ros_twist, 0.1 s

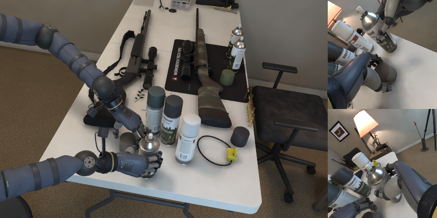R 732 146 114, 32 87 -37, 94 -34 0, 58, tips 15 12 124, 21 84 125, 4 85 125, -12 85 121, -28 80 109. L 642 236 45, 0 0 -100, -97 26 0, 78, tips 15 0 124, 21 -94 126, 4 -93 126, -13 -93 121, -27 -93 108. Camera 801 -518 879, -4 76 -65, 99 14 10

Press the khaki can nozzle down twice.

right_twist: {linear: {x: 0.000, y: 0.000, z: 0.000}, angular: {x: 0.00, y: 0.00, z: 0.00}}
right_gripper: {position: 0.044}
right_thumb: {thumb_x: 0.000, thumb_y: 0.000, thumb_z: 0.000}
right_index: {index_x: 0.000, index_y: 0.000, index_z: 0.000}
right_middle: {middle_x: 0.000, middle_y: 0.000, middle_z: 0.000}
right_ring: {ring_x: 0.000, ring_y: 0.000, ring_z: 0.000}
right_little: {little_x: 0.000, little_y: 0.000, little_z: 0.000}
left_twist: {linear: {x: -0.001, y: -0.003, z: 0.180}, angular: {x: 0.00, y: 0.00, z: 0.00}}
left_gripper: {position: 0.080}
left_thumb: {thumb_x: 0.000, thumb_y: 0.000, thumb_z: 0.000}
left_index: {index_x: 0.000, index_y: 0.000, index_z: 0.000}
left_middle: {middle_x: 0.000, middle_y: 0.000, middle_z: 0.000}
left_ring: {ring_x: 0.000, ring_y: 0.000, ring_z: 0.000}
left_little: {little_x: 0.000, little_y: 0.000, little_z: 0.000}
